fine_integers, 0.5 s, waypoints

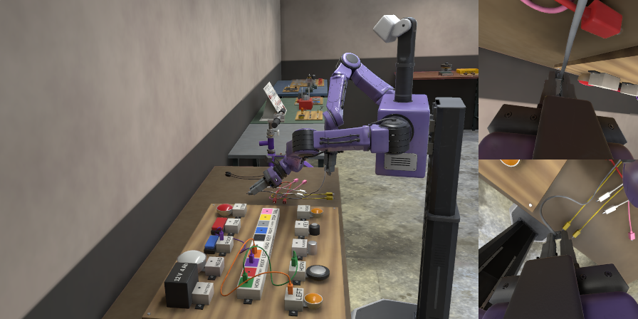R 320 -9 152, 4 7 -100, 86 -51 0, 12. L 626 70 59, 76 35 -55, -46 89 -7, 12. Base. Camera 39 1781 749, 34 -89 -29, -94 -34 -4
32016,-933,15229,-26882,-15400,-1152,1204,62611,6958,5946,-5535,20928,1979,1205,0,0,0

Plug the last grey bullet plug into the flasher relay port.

31991,-868,15205,-26886,-15403,-1163,15,61584,9037,13304,-11904,19748,-2062,50,2,0,-1
